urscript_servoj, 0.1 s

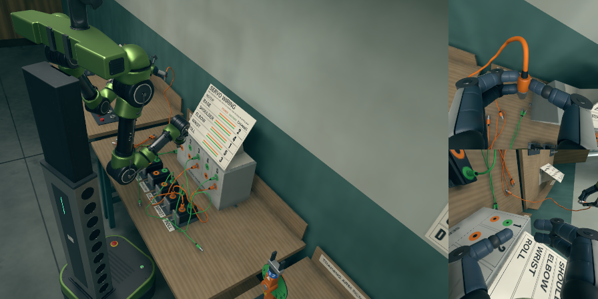R joints 6 -18 132 17 -97 -59, 438 -117 319, 53 71 -46, 16 44 88, 30, tips 0 -24 129, 12 23 130, -12 23 131. L joints 15 21 101 74 -86 68, 701 203 461, 78 -36 -51, -24 -93 29, 11, tips 0 15 128, 12 -13 130, -12 -14 130. Torso joints 824. Base. Camera -697 -1148 1359, 69 43 -59, 59 -80 11
servoj([0.0998, -0.3097, 2.3057, 0.2985, -1.6966, -1.0316]) # right
rq_move(194) # right
set_thumb([0.000, -0.024, 0.129]) # right
set_index([0.012, 0.023, 0.130]) # right
set_middle([-0.012, 0.023, 0.131]) # right
servoj([0.2688, 0.3581, 1.7666, 1.2899, -1.5090, 1.1798]) # left
rq_move(232) # left
set_thumb([0.000, 0.015, 0.128]) # left
set_index([0.012, -0.013, 0.130]) # left
set_middle([-0.012, -0.014, 0.130]) # left
set_torso([0.824])
set_base([0.000, 0.000, 0.0000])

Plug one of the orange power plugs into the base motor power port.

rq_move(193) # right
set_thumb([0.000, -0.024, 0.130]) # right
set_index([0.012, 0.024, 0.130]) # right
set_middle([-0.012, 0.024, 0.131]) # right
servoj([0.2884, 0.2027, 1.7845, 1.3786, -1.5685, 0.9663]) # left
rq_move(255) # left
set_thumb([0.000, -0.002, 0.118]) # left
set_index([0.012, 0.003, 0.118]) # left
set_middle([-0.012, 0.002, 0.120]) # left
set_base([0.000, 0.000, 0.0002])
